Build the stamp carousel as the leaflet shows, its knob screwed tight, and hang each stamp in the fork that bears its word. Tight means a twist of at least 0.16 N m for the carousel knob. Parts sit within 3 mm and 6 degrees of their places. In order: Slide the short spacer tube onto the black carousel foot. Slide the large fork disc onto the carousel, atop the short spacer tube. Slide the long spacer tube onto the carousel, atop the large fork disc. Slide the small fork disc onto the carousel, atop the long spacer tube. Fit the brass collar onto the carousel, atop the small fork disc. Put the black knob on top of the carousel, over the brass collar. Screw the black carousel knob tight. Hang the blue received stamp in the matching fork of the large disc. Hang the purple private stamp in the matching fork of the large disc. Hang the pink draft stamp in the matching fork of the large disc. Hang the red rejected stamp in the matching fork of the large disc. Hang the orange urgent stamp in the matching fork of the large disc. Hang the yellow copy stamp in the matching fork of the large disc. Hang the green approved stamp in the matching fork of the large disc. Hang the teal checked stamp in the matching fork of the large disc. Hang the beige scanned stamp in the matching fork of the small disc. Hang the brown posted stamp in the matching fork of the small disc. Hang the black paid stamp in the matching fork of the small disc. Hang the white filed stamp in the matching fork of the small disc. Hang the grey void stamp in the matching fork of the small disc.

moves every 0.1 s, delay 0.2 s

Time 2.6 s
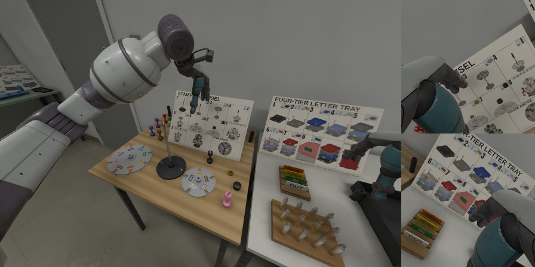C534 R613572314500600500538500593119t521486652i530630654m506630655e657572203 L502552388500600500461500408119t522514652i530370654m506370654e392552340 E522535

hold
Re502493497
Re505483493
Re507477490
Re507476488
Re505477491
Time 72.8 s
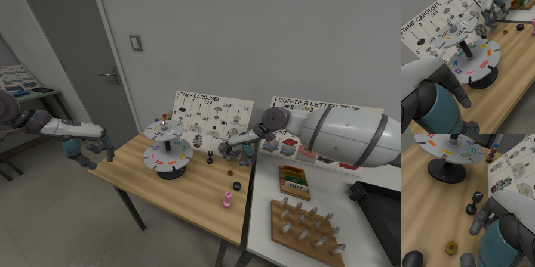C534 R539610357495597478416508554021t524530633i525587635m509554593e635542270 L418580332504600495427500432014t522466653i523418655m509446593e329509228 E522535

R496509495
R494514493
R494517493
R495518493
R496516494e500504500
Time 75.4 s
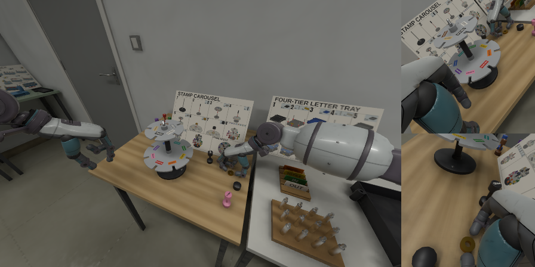C534 R535621353495597478416508554019t524531633i525586635m509554593e635547269 L418580332504600495427500432014t522466653i523418655m509446593e329509228 E522535

Ri501495500
Rt500501500i501495500
Rt500502500i500495500
Rt500503500i500495500
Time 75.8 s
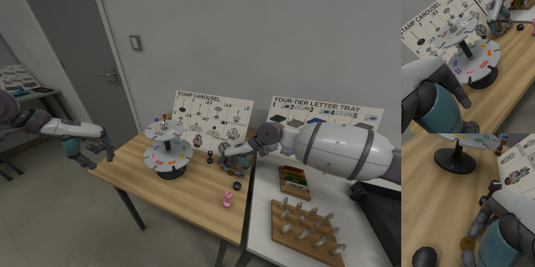C534 R535622352495597478416508554012t524535633i526579635m509554593e635547269 L418580332504600495427500432014t522466653i523418655m509446593e329509228 E522535

Rt500504500i500498500
Rt500501499i500498499m500500499
R500502500t500502498m500500497
Rt501503498i501495498m500500496
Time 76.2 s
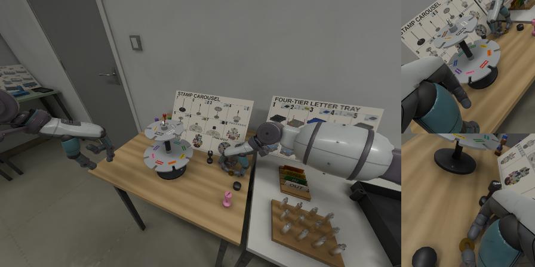C534 R535621353496597478416508554008t524537634i526576636m509554593e635547269 L418580332504600495427500432014t522466653i523418655m509446593e329509228 E522535

Rm500500496
Rt501505499m500500496
R500502499i501495498m500500496
Rt500506498m500500496
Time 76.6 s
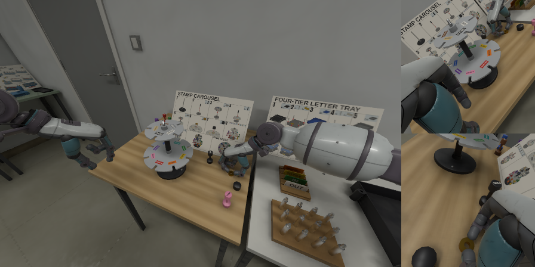C534 R535622353495597478416508554008t524536633i527575635m509554589e635548269 L418580332504600495427500432014t522466653i523418655m509446593e329509228 E522535

hold
R500502500t500507498i501493498m500501497
hold
Rt501508497i501492497m500501497
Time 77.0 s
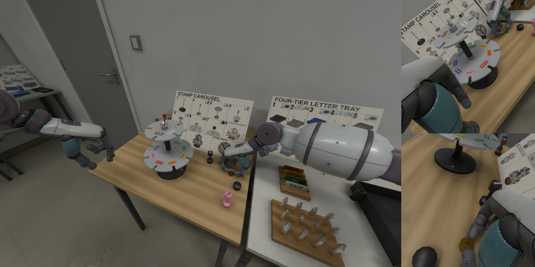C534 R535622353495597478416508554008t524536633i527575635m509554584e635548269 L418580332504600495427500432014t522466653i523418655m509446593e329509228 E522535

hold
hold
R500496500t501509496m500500498
R499490501
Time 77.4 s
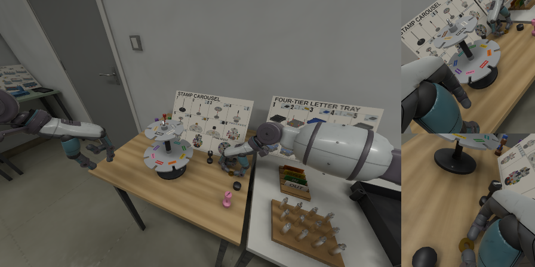C534 R535622353495597478416508554009t524536633i527575635m509555581e635548269 L418580332504600495427500432014t522466653i523418655m509446593e329509228 E522535

R495479503
R490468506e494484509
R484459509500499500500e490478513
R480455511499498500500e486477517
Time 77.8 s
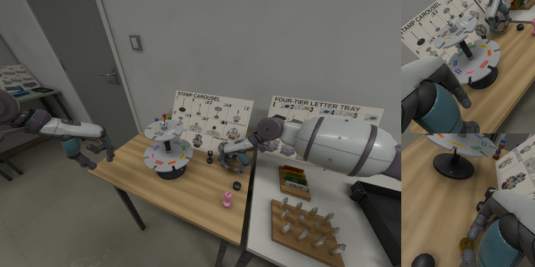C534 R534615353495597478416508554009t524537633i526575636m509555579e635546270 L418580332504600495427500432014t522466653i523418655m509446593e329509228 E522535

R477454512499497500500e483478519
R475456512e482478518
R473456512500498500500e480477518
R471457512500498500500e477479520
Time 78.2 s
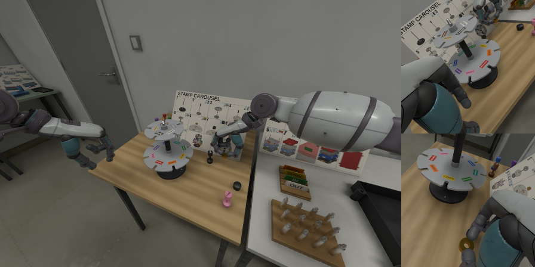C534 R525596358496597477415509552009t524537633i526575636m509555579e629536276 L418579332504600495427500432014t522466653i523418655m509446593e329509228 E522535

R468459512500498500500e475482521
R467461511500497500500e474479519
R465462509500497500500
R463463508501498500500
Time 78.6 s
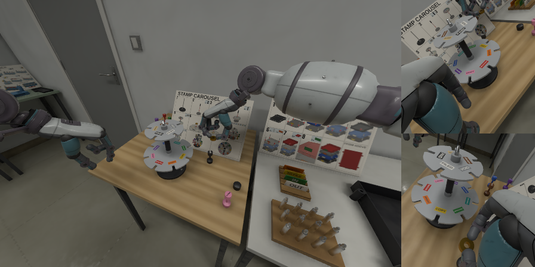C534 R512577363497597477413509549009t524537633i526575636m509555579e620527285 L418579332504600495427500432014t522466653i523418655m509446593e329508228 E522535

R460467505501498500500
R459468503500497500500e468481517
R456472499500497500500e467481516
R454476496500497500500e466484515
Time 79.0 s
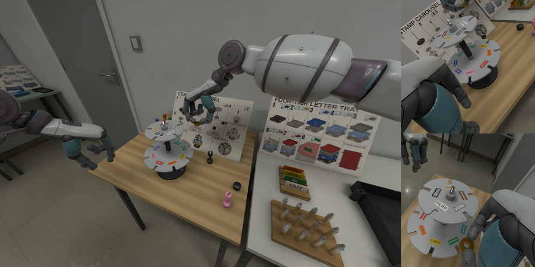C534 R495562366498597477411509545009t524537633i526575636m509555579e607519293 L418580332504600495427500432014t522466653i523418655m509446593e329508228 E522535

R455481493501497500500e469485512
R459490491500498500500t501508497i502491495e473490510
R467498492500498501500
R476504494
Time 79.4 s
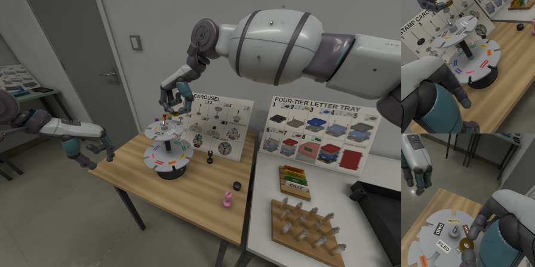C534 R476553364500597477409510541009t524537633i526575636m509555579e592511299 L418580332504600495427500432014t522466653i523418655m509446593e329508228 E522535

R488508496
R495506498
R499503500
R500501500
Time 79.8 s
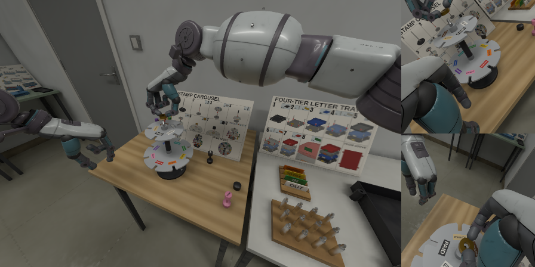C534 R467554361500597477409509540009t524536634i527575635m509555579e585511302 L418580332504600495427500432014t522466653i523418655m509446593e329509228 E522535

hold
hold
R500501500501500500500
R499503501
R498504502502499499500
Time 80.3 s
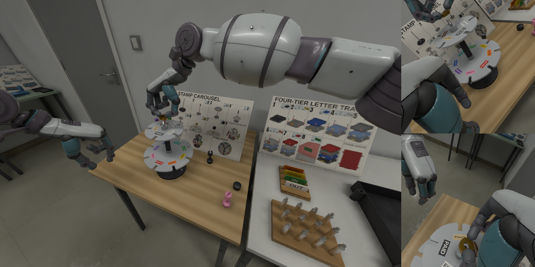C534 R467555361499597477409509540009t524536634i527575635m509555579e585512302 L418580332504600495427500432014t522466653i523418655m509446593e329509228 E522535

R498505501
R499505500501500500500
R500506500
R501505500
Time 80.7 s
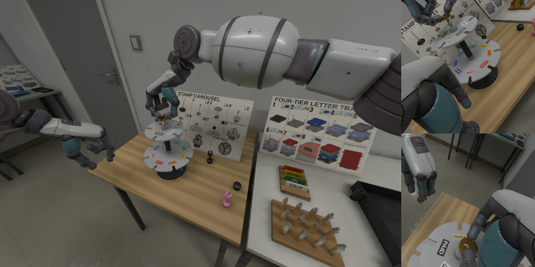C534 R466557362500598479408508539009t524536634i527575635m509555579e585512303 L418580332504600495427500432014t522466653i523418655m509446593e329509228 E522535

R500505500e500500500
R500505500e500499500
R500505500
R500505500
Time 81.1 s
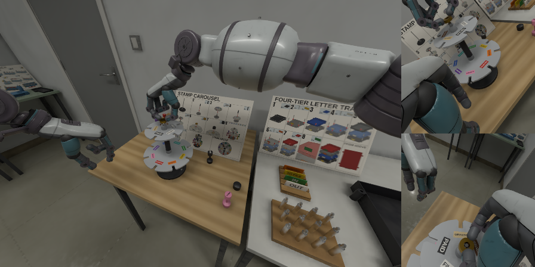C534 R466559362500598479409508540009t524536634i527575635m509555579e585513303 L418579332504600495427500432014t522466653i523418655m509446593e329508228 E522535

R500505500
R500504500
R500503500
hold
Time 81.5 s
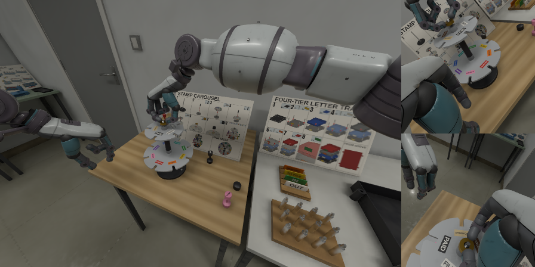C534 R466561362500598479409508540009t524536634i527575635m509555579e586514303 L418579332504600495427500432014t522466653i523418655m509446593e329509228 E522535

hold
hold
R500502500
R500503500
R500503500
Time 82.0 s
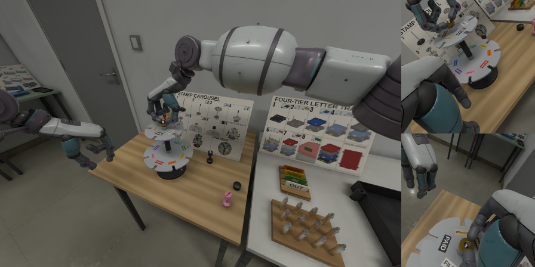C534 R466562362500598480409508540009t524536634i527575635m509555579e586514303 L418579332504600495427500432014t522466653i523418655m509446593e329509228 E522535

R500502500t501507498i501494497
Rt500502499i500498499
Rt500499500i500501500
hold
Rt500499500i500501500
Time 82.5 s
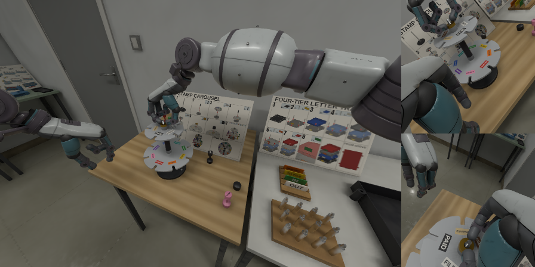C534 R466563362500598479409508540009t524536633i527575635m509555579e586515303 L418579332504600495427500432014t522466653i523418655m509446593e329509228 E522535

Rt500498500i500502500
Rt500496500i499504500
Rt500494500i499508500m500499504
Rt500497500m500499508
Rt500500499m500498509
Rt500502500m500500508
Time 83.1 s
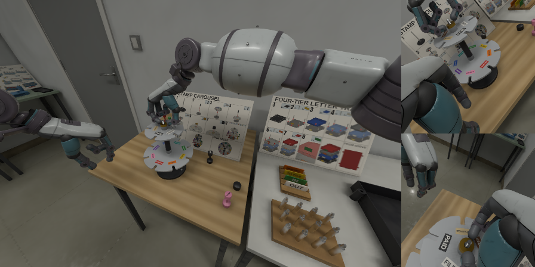C534 R466563362500598479409508540016t524531633i526580635m509555580e586515303 L418579332504600495427500432014t522466653i523418655m509446593e329509228 E522535

Rm500500505
Rm500501503
hold
Rm500500501
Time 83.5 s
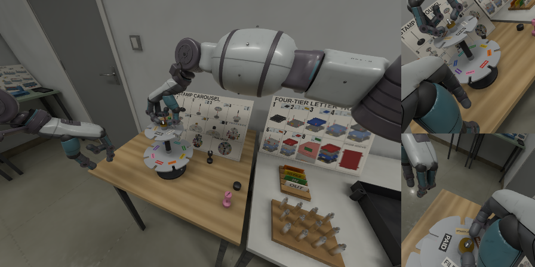C534 R466563362500598479409508540018t524531633i526584635m509554591e586515303 L418579332504600495427500432014t522466653i523418655m509446593e329509228 E522535

R500499500
R500495501m500500501
R500489502
R500480503e496489499
R500474504e494485499
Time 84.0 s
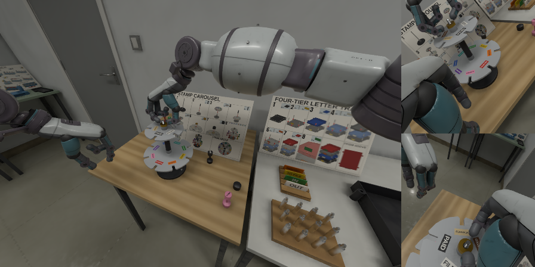C534 R466561362500598480409508540017t524532633i526584635m509554593e586515303 L418579332504600495427500432014t522466653i523418655m509446593e329509228 E522535

R500477502
R500483501
R500492501
hold
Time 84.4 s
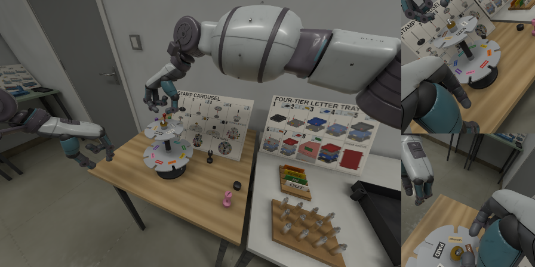C534 R466551363500598480409508540017t524532633i526584635m509554593e584509302 L418579332504600495427500432014t522466653i523418655m509446593e329508228 E522535

hold
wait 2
Rt500497505i498505507
Rt500485515i496519516
Rt501473519i496534517
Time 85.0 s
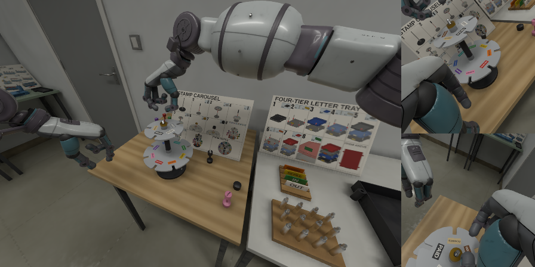C534 R466550363500598480409508540018t524532634i526585636m509554593e583509302 L418579332504600495427500432014t522466653i523418655m509446593e329508228 E522535

Rt501462512i499532509
Rt499470503i500523500
Rt497484499
Rt497494499
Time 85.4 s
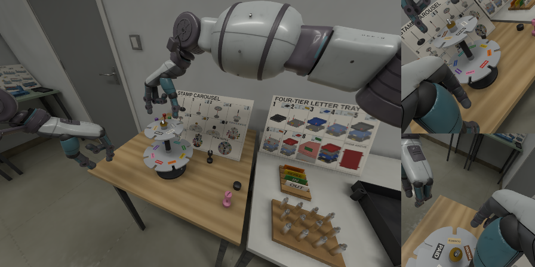C534 R466550363500598480409508540072t525497654i521623654m509554593e583509302 L418579332504600495427500432014t522466653i523418655m509446593e329508228 E522535

Ri500501500
hold
hold
R509500502t500506502i500498501
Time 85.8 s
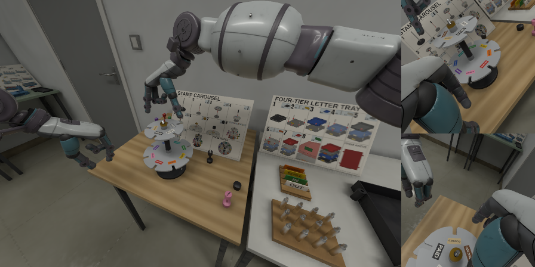C534 R466550363500598480409508540085t522486652i521630652m509554593e583509302 L418579332504600495427500432014t522466653i523418655m509446593e329508228 E522535

R520501505502501501500t500510501i500495501
R532503508503501502500t500512501i500492502e527506490
R541504509503501503500t500511500i500491501e533508487
R545507507503501503500t499510500i500490501e536510485
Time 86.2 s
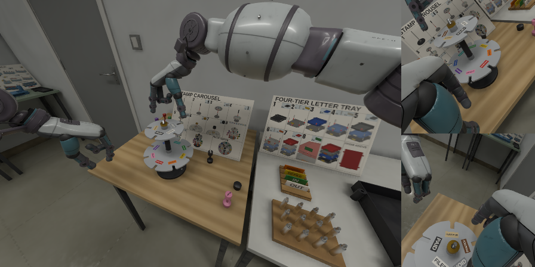C534 R472550365499598481409507540075t522495654i521625654m509554593e587509301 L418579332504600495427500432014t522466653i523418655m509446593e329508227 E522535

R545510503503500502500t499510500i500490500
R544513499503500501500t500510500i500490500
R542515496503500500500t500511500i500490500e534513481
R540517492503500499500t500510500i500490500e532510480
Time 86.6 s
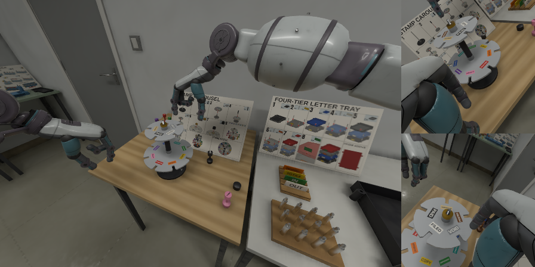C534 R491555368495599486409501541055t521508653i522612655m509554593e602515295 L418580332504600495427500432014t522466653i523418655m509446593e329509228 E522535

R539520489503500499500t500509500i500490500e532510478
R537522485502500499500t500508500i500489500e532511476
R535524483502500499500t500508500i500489500e530512476
R532527481502499499500t500500499i500497500e529516476
